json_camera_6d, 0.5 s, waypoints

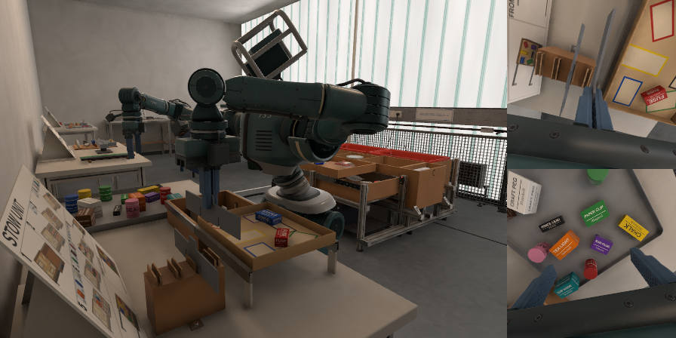R -447 -61 1182, 1 98 21, -13 -21 97, 110. L -83 61 591, -1 98 21, 80 -12 59, 2. Base. Camera 1169, -1 -98 -21
{"right": {"position": [-0.447, -0.061, 1.182], "rotation": [-0.992, 0.038, -0.120, -0.126, -0.212, 0.969], "gripper": 0.110}, "left": {"position": [-0.083, 0.061, 0.591], "rotation": [-0.604, -0.174, 0.778, 0.797, -0.122, 0.591], "gripper": 0.002}, "base": [0.000, 0.000, 0.000]}

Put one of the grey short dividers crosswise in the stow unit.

{"right": {"position": [-0.447, -0.061, 1.182], "rotation": [-0.990, 0.040, -0.134, -0.140, -0.212, 0.967], "gripper": 0.110}, "left": {"position": [-0.105, 0.031, 0.732], "rotation": [-0.957, -0.062, 0.282, 0.289, -0.204, 0.935], "gripper": 0.000}, "base": [0.000, 0.000, 0.000]}
